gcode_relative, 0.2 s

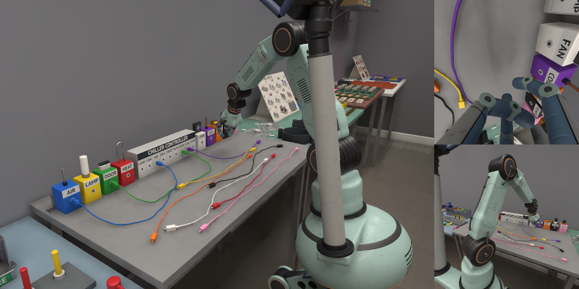R 485 -220 899, 37 -25 -89, 74 -51 45, 28, tips 0 29 102, 16 9 146, -16 10 146. Base. Camera -253 933 1354, 53 -77 -34, -82 -57 1

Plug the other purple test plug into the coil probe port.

G91 G1 X-14.2 Y-36.8 Z-1.6 A0.2 B-0.2 C-8.3 S28.3
